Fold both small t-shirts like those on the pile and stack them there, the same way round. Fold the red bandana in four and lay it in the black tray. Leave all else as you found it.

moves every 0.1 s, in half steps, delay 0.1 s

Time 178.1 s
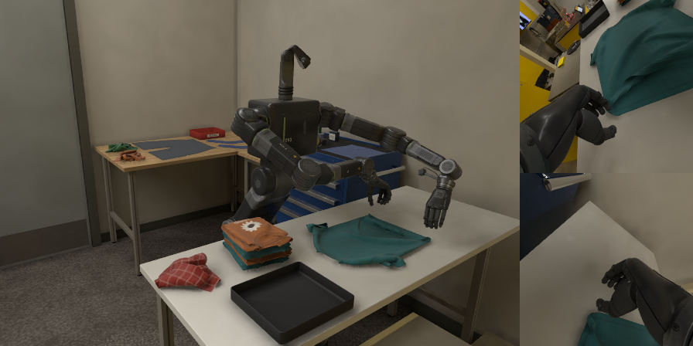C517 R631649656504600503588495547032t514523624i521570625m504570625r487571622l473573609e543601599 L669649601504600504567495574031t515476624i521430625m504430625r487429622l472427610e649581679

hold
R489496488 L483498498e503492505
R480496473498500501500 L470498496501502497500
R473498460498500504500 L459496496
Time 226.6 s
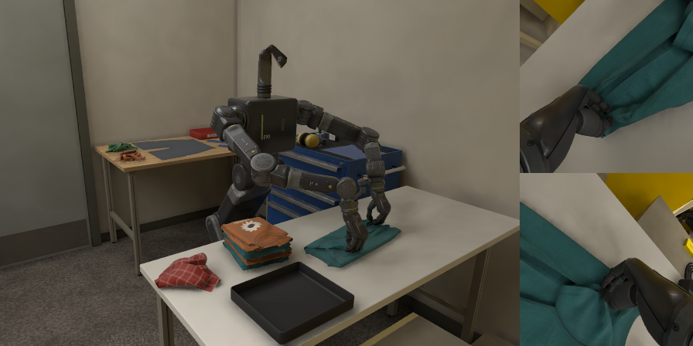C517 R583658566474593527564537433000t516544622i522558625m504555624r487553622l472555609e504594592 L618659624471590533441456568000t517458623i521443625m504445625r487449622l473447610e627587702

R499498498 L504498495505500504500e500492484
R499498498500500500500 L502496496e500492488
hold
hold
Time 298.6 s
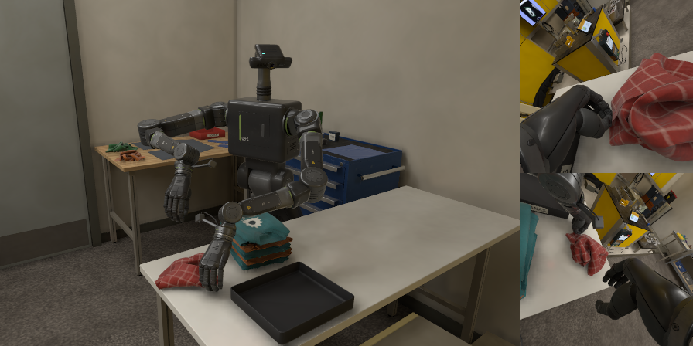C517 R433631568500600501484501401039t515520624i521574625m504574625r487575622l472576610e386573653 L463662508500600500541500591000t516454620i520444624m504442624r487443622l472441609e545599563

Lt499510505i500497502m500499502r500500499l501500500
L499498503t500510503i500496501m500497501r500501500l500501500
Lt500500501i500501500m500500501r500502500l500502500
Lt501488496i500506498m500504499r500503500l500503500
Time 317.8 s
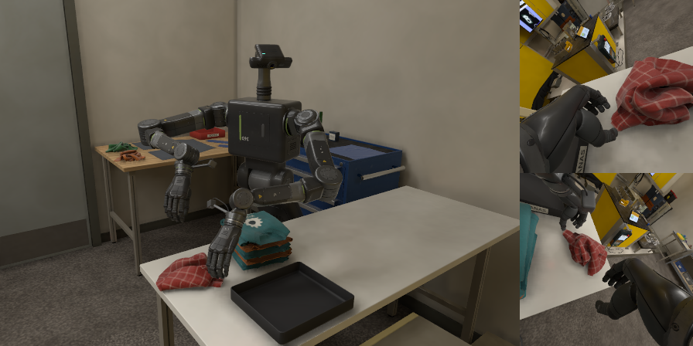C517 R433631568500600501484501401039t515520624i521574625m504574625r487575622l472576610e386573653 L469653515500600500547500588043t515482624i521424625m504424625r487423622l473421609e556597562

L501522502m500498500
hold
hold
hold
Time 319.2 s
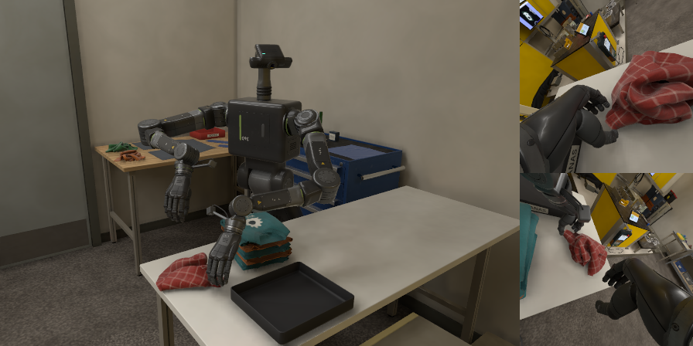C517 R433631568500600501484501401039t515520624i521574625m504574625r487575622l472576610e386573653 L469659515500600500542500591048t515485624i521422625m504422625r487422622l472419609e554600563

L500512504500488500500
L499510503
hold
hold
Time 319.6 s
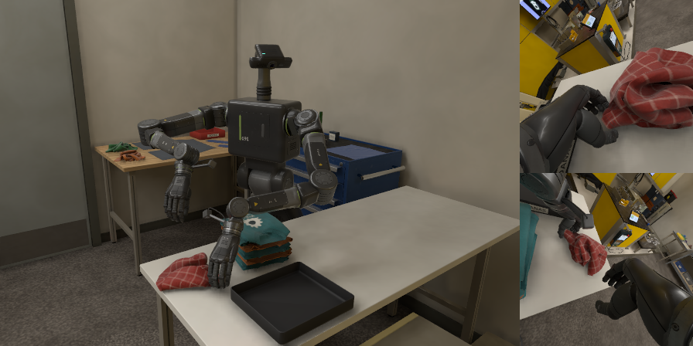C517 R433631568500600501484501401039t515520624i521574625m504574625r487575622l472576610e386573653 L469661515500600500536500593048t515485624i521422625m504422625r487422622l472419609e553601564

hold
Lt500497500i500501500r500504500l500505500
Lt501490499i500505500m500502500r500505500l500506500
Lt501483497i500509499m500505499
Lt502480496i500511498m500507499r500503500l500503500
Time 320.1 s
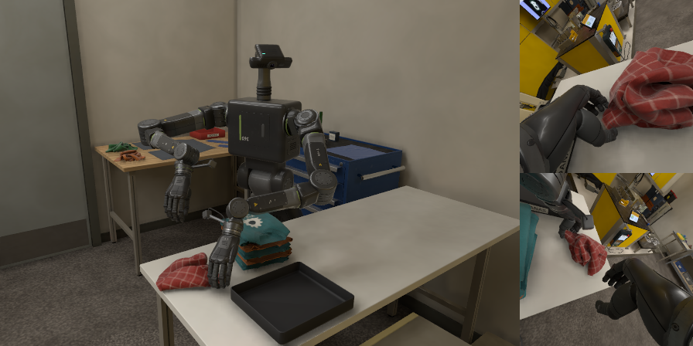C517 R433631568500600501484501401039t515520624i521574625m504574625r487575622l472576610e386573653 L469661515500600500536500593035t515475623i521426625m504424625r487426622l472424609e553601564

L500500500t501483496i500510498m500507499r500504500l500504500
Lt500493499m500505500r500506500l500505500
Lt500500501i500503500m500504500r500506500l500506500
L500496500t499505502i500500501r500505500l500505500
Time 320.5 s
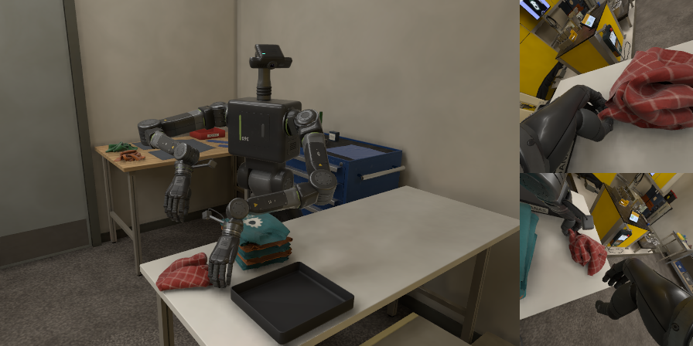C517 R433631568500600501484501401039t515520624i521574625m504574625r487575622l472576610e386573653 L469662515500600500536500593013t516461620i521436623m504431624r487431622l472429609e552601564

Lm500502500r500504500l500504500
Lt499504502r500503500l501503500
L498498501t500504502
Lt500499500i500502500m500502500r500502500l500502500
L500498500t501495499i500503500m500503500l500502500
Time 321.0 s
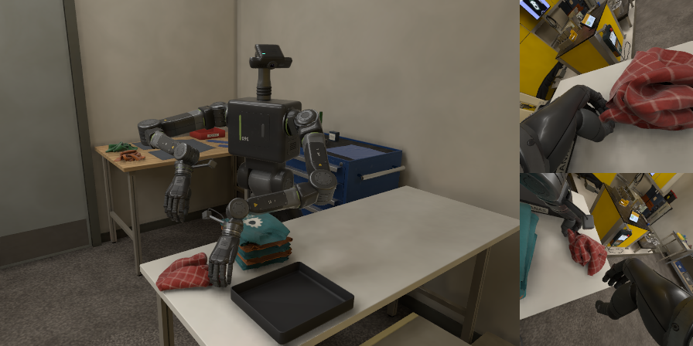C517 R433631568500600501484501401039t515520624i521574625m504574625r487575622l472576610e386573653 L468662515500600500536500593018t515467623i521435624m504433624r487437622l473435609e552601564

L500498500t500497499i500502500r500502500
Lt501493498i500504499m500503500l500502500
Lt501490497i500506499m500504500r500502500
L500498500t501489496i500506498m500504499
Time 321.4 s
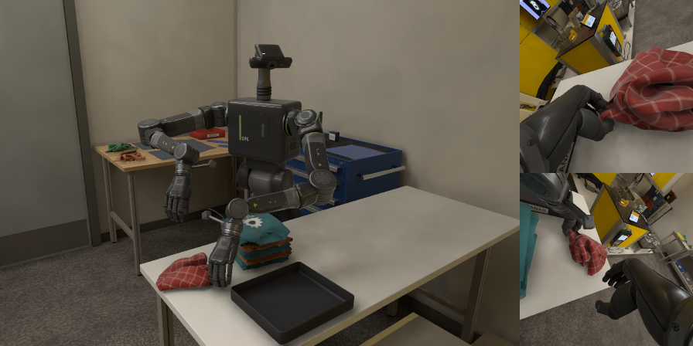C517 R433631568500600501484501401039t515520624i521574625m504574625r487575622l472576610e386573653 L468662515500600500536500593008t516461622i521439624m504437624r487439622l472437609e552601564

Lt501490497i500506499m500504499r500502500l500502500
Lm500503499r500502500l500503500
L498496501t500494498r500502500
Lt501492497i499508498m500503500r500503500l500502500
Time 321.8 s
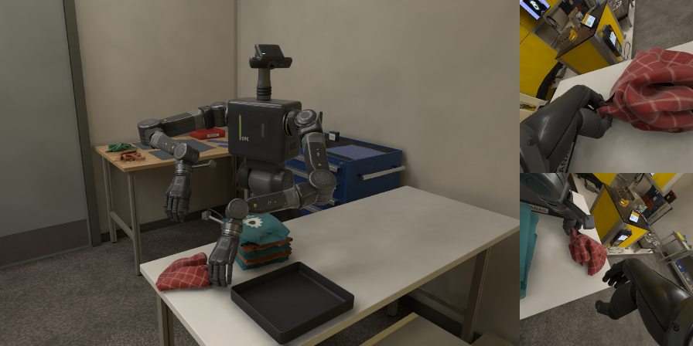C517 R433631568500600501484501401039t515520624i521574625m504574625r487575622l472576610e386573653 L468662514500600500536500593000t516455620i521442624m504441623r487441622l472439609e552601564

L500498500t501491497l500502500
L500498500
Lt501490496i499509497m500502500r500502500l500502500
L500498500t501490496i499510497l500502500
Lm500502500r500502500
Lt502489495i500511496m500502499l500501500
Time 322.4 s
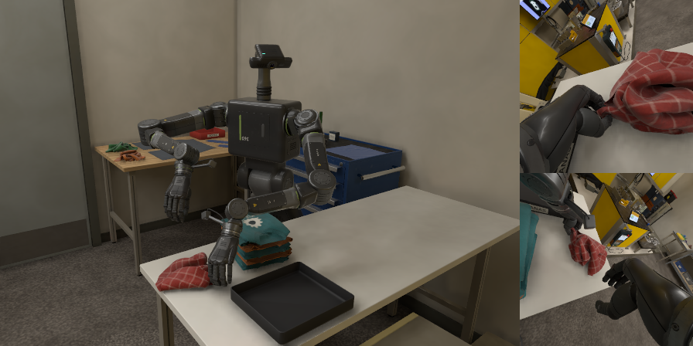C517 R433631568500600501484501401039t515520624i521574625m504574625r487575622l472576610e386573653 L468661514500600500536500593000t516455621i521442625m504445623r487446622l472444609e551601564

Lm500502499r500502500l500501500
Lt502488495
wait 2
Ll500501500
L501494502
L501488502
L500482500
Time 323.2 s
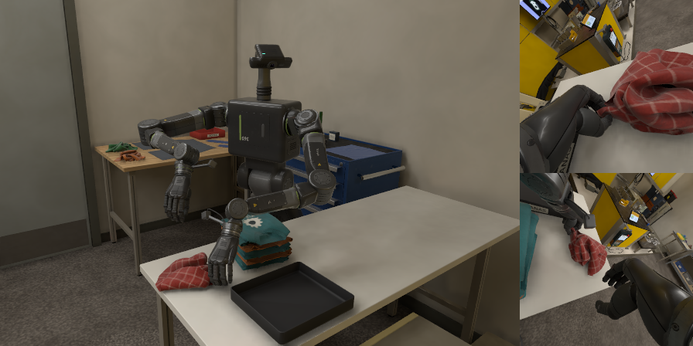C517 R433631568500600501484501401039t515520624i521574625m504574625r487575622l472576610e386573653 L468661514500600500536500593000t516454621i521442625m504446623r487447622l472445609e552601564

L503478501
L503472501
L504468500
L504466500
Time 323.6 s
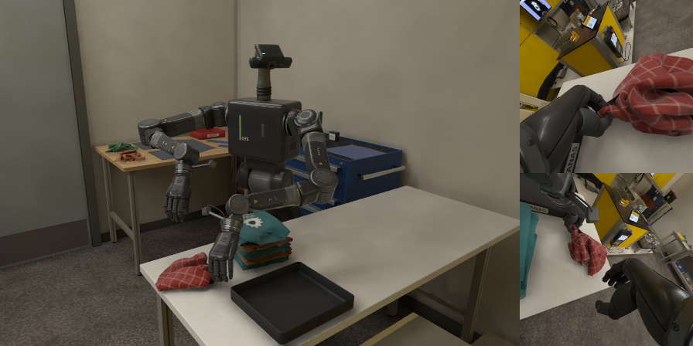C517 R433631568500600501484501401039t515520624i521574625m504574625r487575622l472576610e386573653 L469656513499600500536500593000t516454621i521442625m504446623r487447622l472445609e553599563

L504468502
L502478503
L501490502
hold
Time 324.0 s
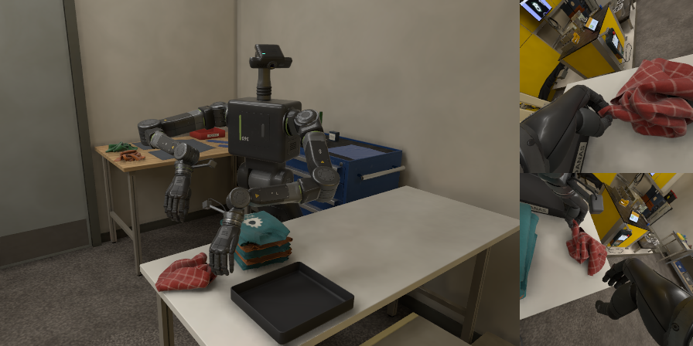C517 R433631568500600501484501401039t515520624i521574625m504574625r487575622l472576610e386573653 L469652513500600500536500593000t516454621i521442625m504446623r487447622l472445609e554598562

hold
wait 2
L499486503
L496474505497500499500
L496466505496500500500
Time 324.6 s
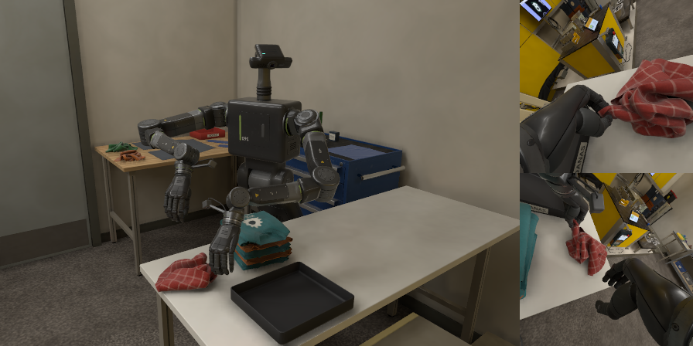C517 R433631568500600501484501401039t515520624i521574625m504574625r487575622l472576610e386573653 L469650513500600500536500593000t516454621i521442625m504446623r487447622l472445609e554597562

L495466507
L495464507497502502500
L492460507e502482492
L494458506497502502500
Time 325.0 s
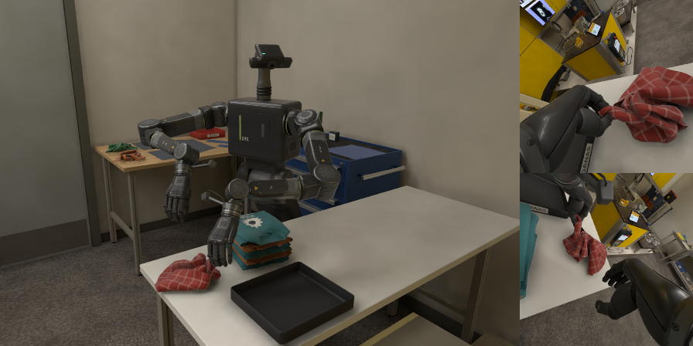C517 R433631568500600501484501401039t515520624i521574625m504574625r487575622l472576610e386573653 L468643514499600497537503593000t516454621i521442625m504446623r487447622l472445609e554595561

L492456507
L493456508497502502500
L493452508
L493452508496502500500
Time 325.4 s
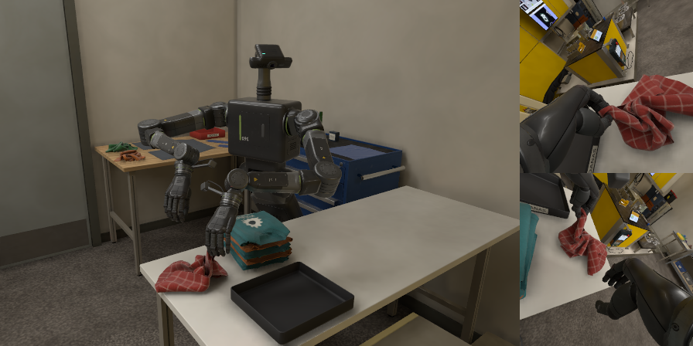C517 R433631568500600501484501401039t515520624i521574625m504574625r487575622l472576610e386573653 L466635515497600495538505592000t516454621i521442625m504446623r487447622l472445609e554592560

L493450508496502500500
L491446508494502501500
L491446508495502503500
L490446510491502505500
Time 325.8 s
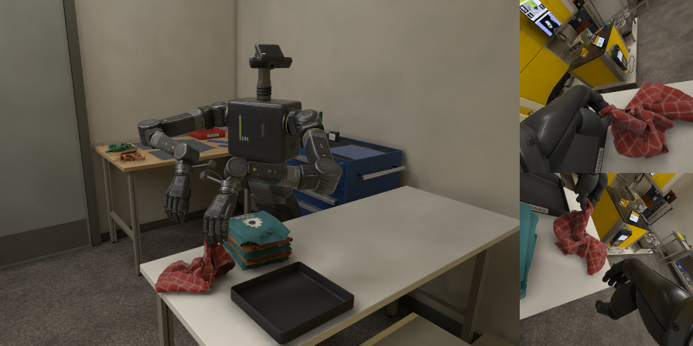C517 R433631568500600501484501401039t515520624i521574625m504574625r487575622l472576610e386573653 L464625516496600492539509592000t516454621i521442625m504446623r487447622l472445609e554589558

L493446511489502504500e503482494
L493446511487502505500e503482494
L493444511485504506500e503482494
L491444512486504508500
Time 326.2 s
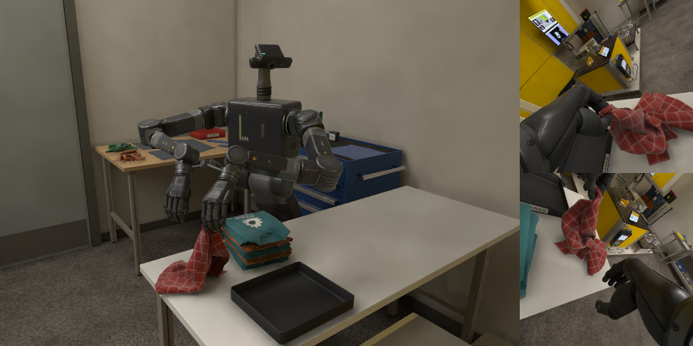C517 R433631568500600501484501401039t515520624i521574625m504574625r487575622l472576610e386573653 L463615518492598483540518590000t516454621i521442625m504446623r487447622l472445609e554586557

L491444512486504508500
L490442510486502508500
L491444512485502506500
L491442512485502506500
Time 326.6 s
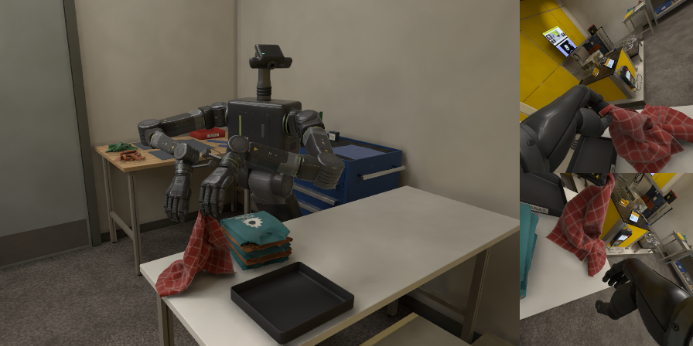C517 R433631568500600501484501401039t515520624i521574625m504574625r487575622l472576610e386573653 L461605519488596475540528587000t516454621i521442625m504446623r487447622l472445609e555584557

L491444512485504506500
L492442509485504506500
L494444510485504506500
L494446510486502508500e500480496
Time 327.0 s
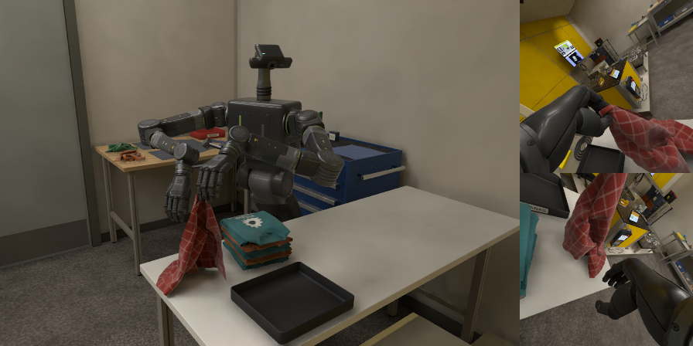C517 R433631568500600501484501401039t515520624i521574625m504574625r487575622l472576610e386573653 L459594520483592466541538583000t516454621i521442625m504446623r487447622l472445609e554582556

L496446509486502508500
L495446507486502508500
L498448508486504508500
L497448506484502509500
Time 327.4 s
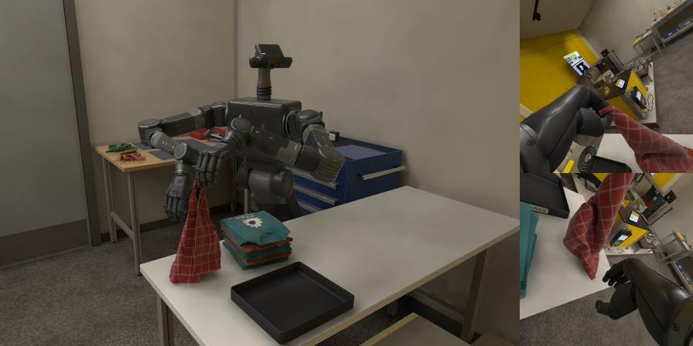C517 R433631568500600501484501401039t515520624i521574625m504574625r487575622l472576610e386573653 L458582522477587457540549577000t516454621i521442625m504446623r487447622l472445609e554578555

L498450508485502506500
L495452507485502506500
L497452506486502508500
L497454506486502508500
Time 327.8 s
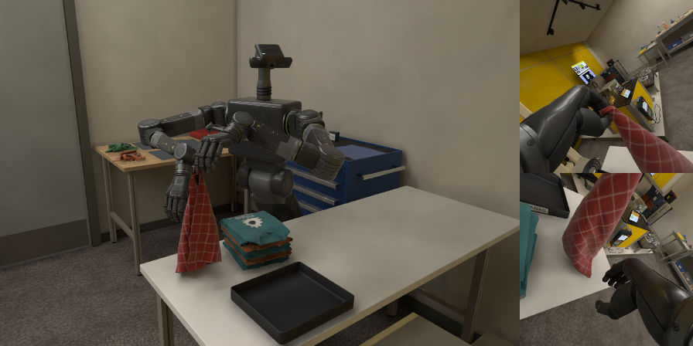C517 R433631568500600501484501401039t515520624i521574625m504574625r487575622l472576610e386573653 L457573522472581448538559571000t516454621i521442625m504446623r487447622l472445609e554576555

L500454507488502507500
L500458507490502506500e501484497
L499460505490502506500
L499462505490502506500
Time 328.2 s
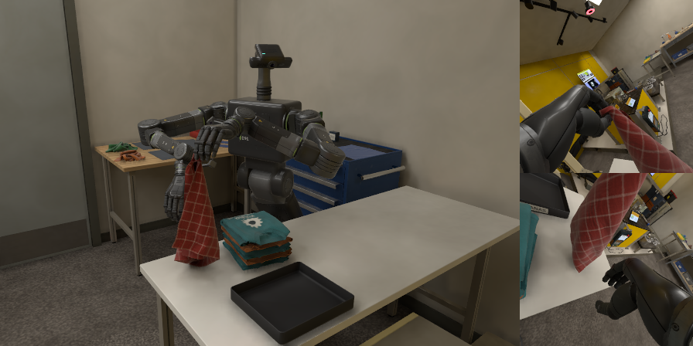C517 R433631568500600501484501401039t515520624i521574625m504574625r487575622l472576610e386573653 L456564523468575443537566566000t516454621i521442625m504446623r487447622l472445609e554574554

L499464505490502506500
L500468504490502506500
L500472504491502505500
L500480504
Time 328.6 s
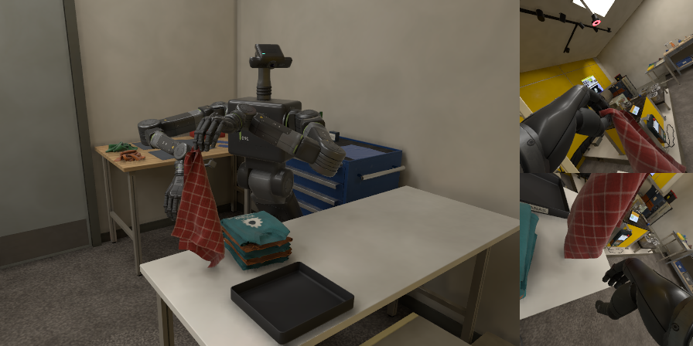C517 R433631568500600501484501401039t515520624i521574625m504574625r487575622l472576610e386573653 L456558523464570438535571561000t516454621i521442625m504446623r487447622l472445609e554573554

hold
hold
hold
L501498502
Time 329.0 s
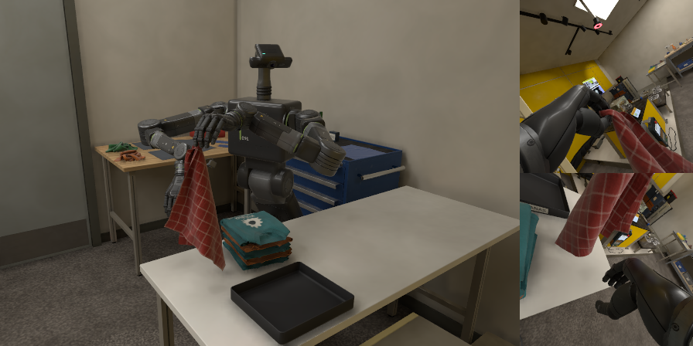C517 R433631568500600501484501401039t515520624i521574625m504574625r487575622l472576610e386573653 L456557523464569438535572560000t516454621i521442625m504446623r487447622l472445609e554573554

hold
L501500502
hold
hold
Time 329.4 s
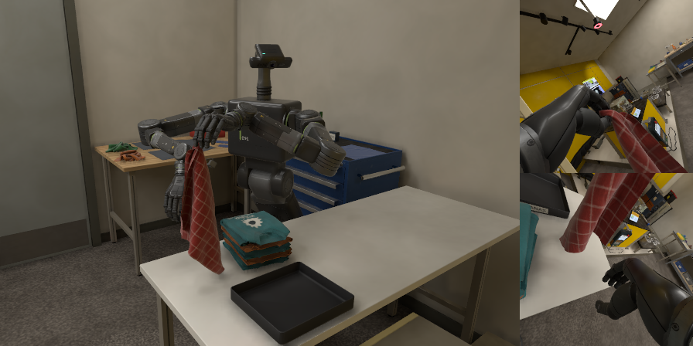C517 R433631568500600501484501401039t515520624i521574625m504574625r487575622l472576610e386573653 L456557523464569438535572560000t516454621i521442625m504446623r487447622l472445609e554573554

hold
hold
hold
hold
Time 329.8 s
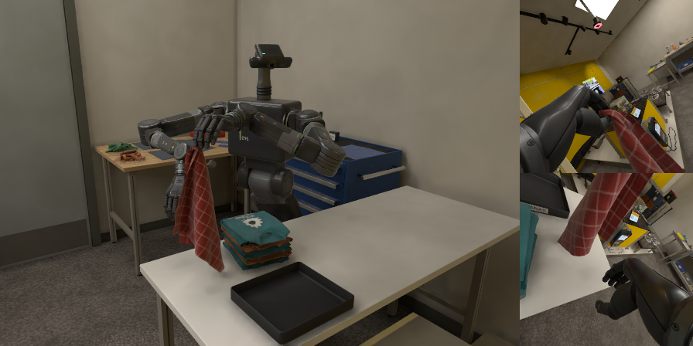C517 R433631568500600501484501401039t515520624i521574625m504574625r487575622l472576610e386573653 L456557523464569438535572560000t516454621i521442625m504446623r487447622l472445609e554573554

hold
hold
hold
hold
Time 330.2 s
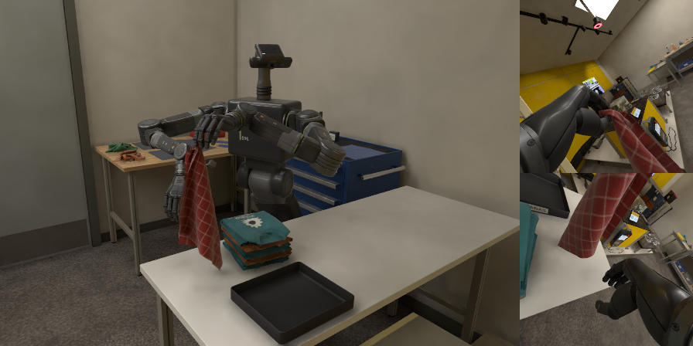C517 R433631568500600501484501401039t515520624i521574625m504574625r487575622l472576610e386573653 L456557523464569438535572560000t516454621i521442625m504446623r487447622l472445609e554573554

hold
hold
hold
hold
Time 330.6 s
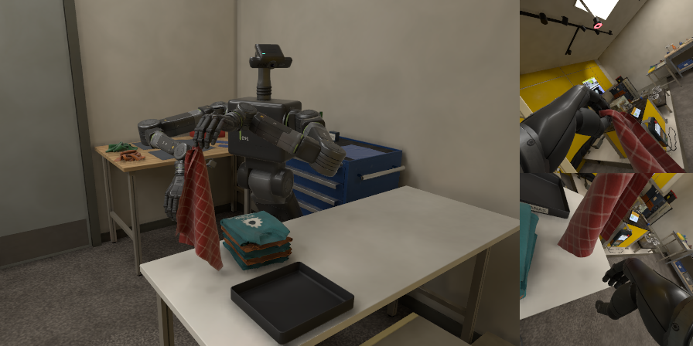C517 R433631568500600501484501401039t515520624i521574625m504574625r487575622l472576610e386573653 L456557523464569438535572560000t516454621i521442625m504446623r487447622l472445609e554573554

hold
hold
hold
hold
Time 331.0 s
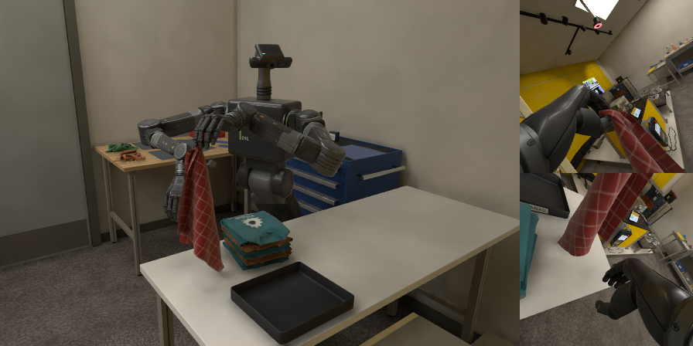C517 R433631568500600501484501401039t515520624i521574625m504574625r487575622l472576610e386573653 L456557523464569438535572560000t516454621i521442625m504446623r487447622l472445609e554573554

hold
hold
hold
hold
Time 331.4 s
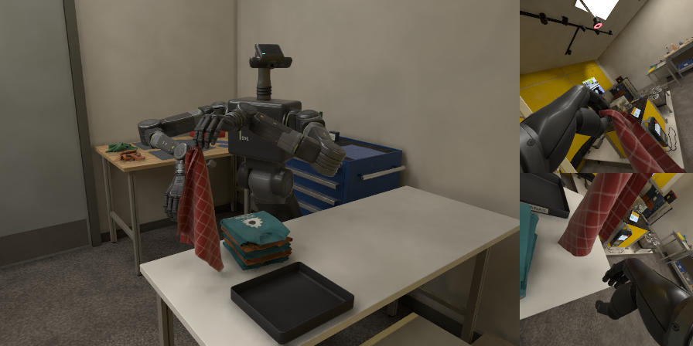C517 R433631568500600501484501401039t515520624i521574625m504574625r487575622l472576610e386573653 L456557523464569438535572560000t516454621i521442625m504446623r487447622l472445609e554573554

hold
hold
hold
hold
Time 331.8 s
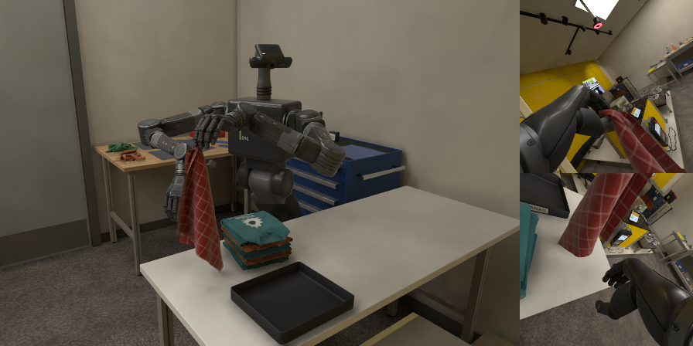C517 R433631568500600501484501401039t515520624i521574625m504574625r487575622l472576610e386573653 L456557523464569438535572560000t516454621i521442625m504446623r487447622l472445609e554573554

hold
hold
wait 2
R496496500499500494500 L502492503
R491494501497502488500 L502486503498500501500
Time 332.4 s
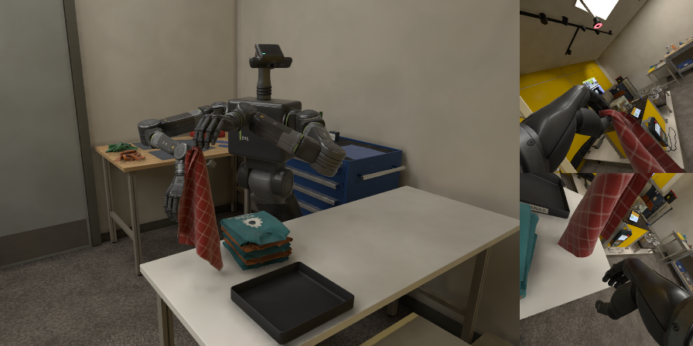C517 R433631568500600501484501401039t515520624i521574625m504574625r487575622l472576610e386573653 L456557523464570438535572560000t516454621i521442625m504446623r487447622l472445609e554573554

R486492499497502483500 L500482504
R486490499496502481500 L500482507496500500500
R483488498495502480500 L501482506
R483488498494502478500i500499500r500499500 L501480506497500502500
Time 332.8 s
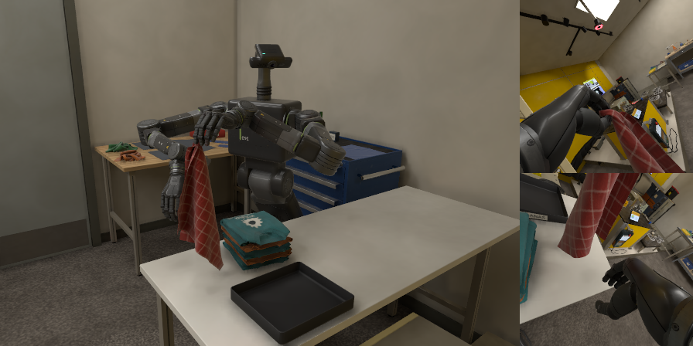C517 R431629567510599499484501401039t515520624i521574625m504574625r487575622l472576610e384574656 L456555523463569437534573559000t516454621i521442625m504446623r487447622l472445609e554572554

R482488497494502478500 L501480506
R484488496493504476500 L501478506497500502500
R484488496495504475500m500499500 L502478508497500502500
R481486495494504473500l500499500 L502476508497502502500
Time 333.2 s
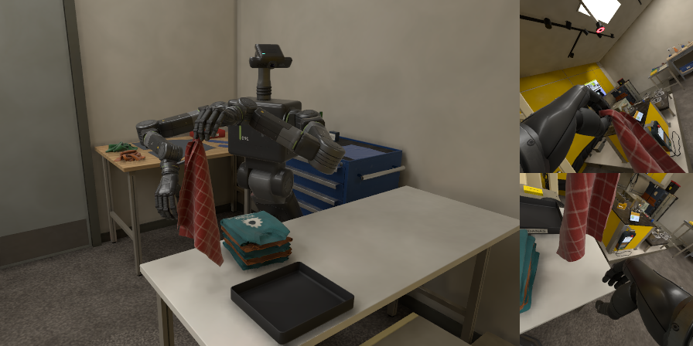C517 R428627565527596494481499402039t515520624i521573625m504574625r488574622l472576610e381576663 L456551524463567436534575558000t516454621i521442625m504446623r487447622l472445609e553570554

R483484494494502473500t500501500 L501476509497502502500e499486498
R483484494494502473500t500500501 L501476509e501486497
R483482494495502471500t500501500 L502478511497500502500e499488498
R483480494495504471500i500499500r500499500 L502476511497500502500
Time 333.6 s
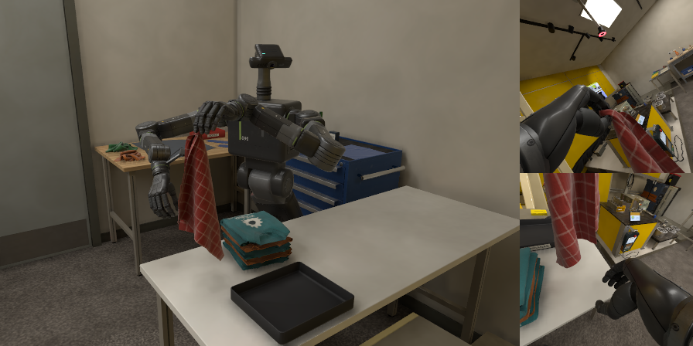C517 R425624564544589490480500402038t515520625i521573625m504573625r488574622l472576610e380578667 L456546525461565435533576556000t516454621i521442625m504446623r487447622l472445609e553568553

R482482492492504470500 L502476511497500502500
R484482493492504470500t500501500 L502476511497502502500
R484482493492504470500m500499500 L502476511497502502500
R484480493494504469500l500499500 L503476512497500502500
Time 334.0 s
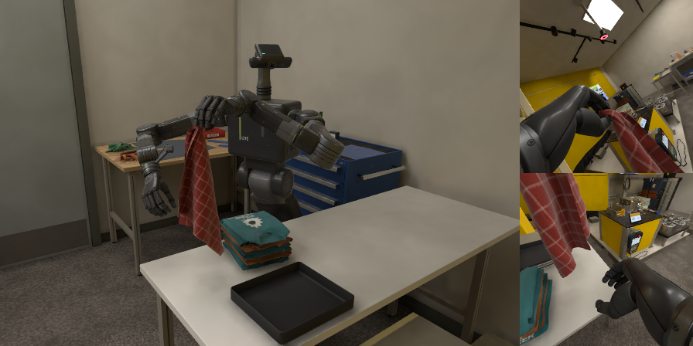C517 R422620562562577485477500403037t515521624i521572625m504573625r488573622l472575610e380582670 L456542527460563433532578554000t516454621i521442625m504446623r487447622l472445609e552566553

R483480491492504470500 L503476512497500502500
R487478489492504470500t500501500i500499500r500499500 L503478512
R490478487491504473500 L501478513498502501500
R492478486491502473500 L501478513
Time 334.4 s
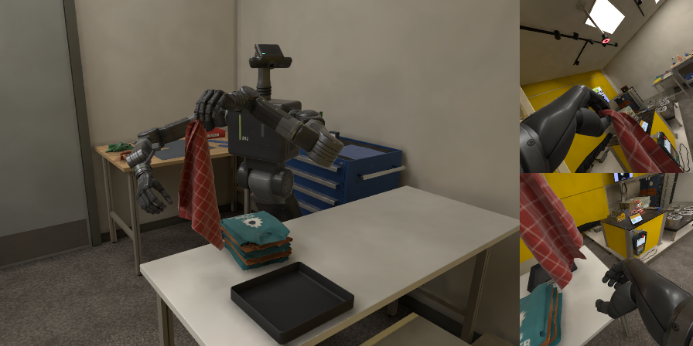C517 R419616559576562480474500403035t515522624i521572625m504572625r488573622l472575610e382587671 L456538529459561432532579552000t516454621i521442625m504446623r487447622l472445609e551565553

R492478486491502473500m500499500e512526493 L502478515497500502500
R491478484491504473500l500499500e513524490 L504480514
R493476483491504473500 L502480515497500502500
R496478481491504473500 L502480515
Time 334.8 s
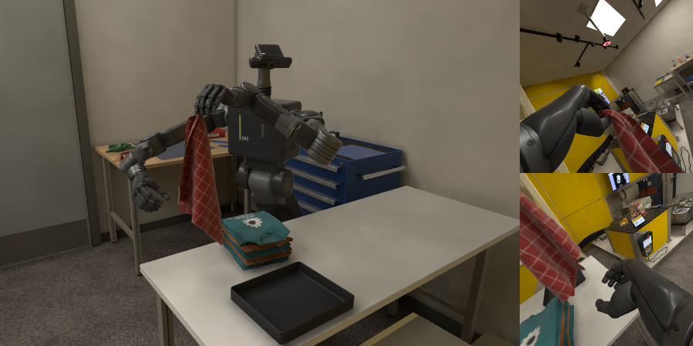C517 R418611556585546475472499404034t515522624i521571625m504571625r488572622l472574610e384593669 L456534531459560431531580551000t516454621i521442625m504446623r487447622l472445609e550563553

R496478481492504474500 L502482515
R498478480493504476500r500499500 L502482515499502503500
R497476483493502476500i500499500m500499500 L502482515
R499478482494502478500 L502484515498500501500
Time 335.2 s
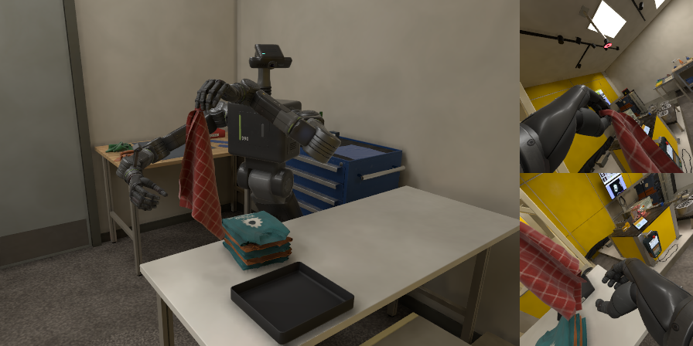C517 R417607552591529471470499405034t515522624i521571625m504571625r488572622l472574610e388597666 L456531534457559431531581550000t516454621i521442625m504446623r487447622l472445609e548561553

R500478484494502481500 L502486515498500501500
R501480486494502481500l500499500 L501486513
R499482487495502482500t500501500 L503486512498500501500
R500484488496504484500 L503488512
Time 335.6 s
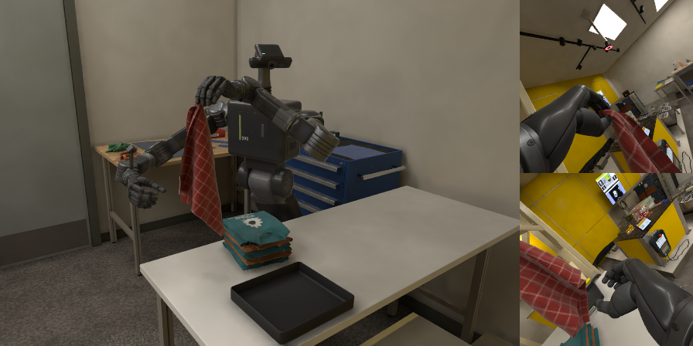C517 R417603548594516469469500405033t515522624i521570625m504570625r488571622l472574610e391600664 L456529536457558431530582549000t516454621i521442625m504446623r487447622l472445609e547560553

R500488493
hold
hold
hold
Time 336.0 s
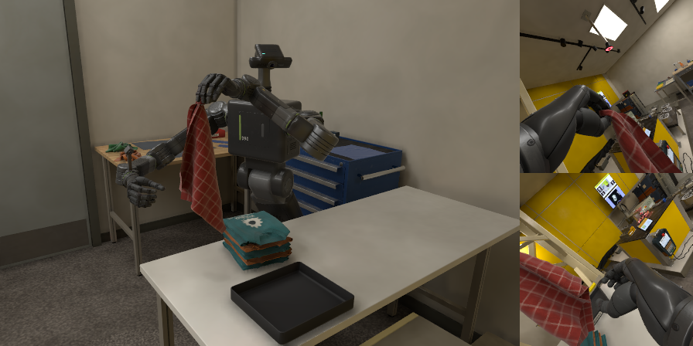C517 R416600546594509467467500406032t515523624i521570625m504570625r488571622l472573610e392601662 L456527537457557430530582549000t516454621i521442625m504446623r487447622l472445609e546559553

hold
hold
R502498503
R504498502
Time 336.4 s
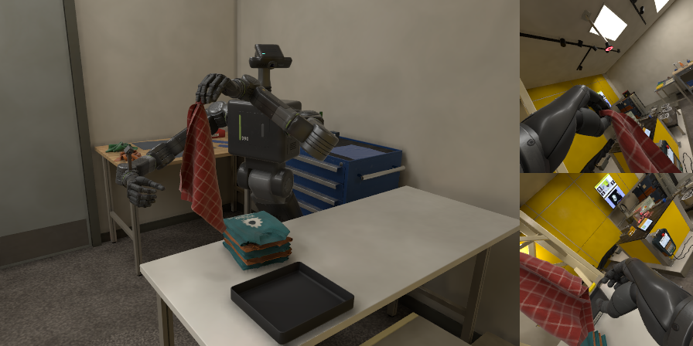C517 R416600546594509467467500406032t515523624i521570625m504570625r488571622l472573610e392601662 L456527537457557430530582549000t516454621i521442625m504446623r487447622l472445609e546560553

hold
hold
hold
R510496501t500501500
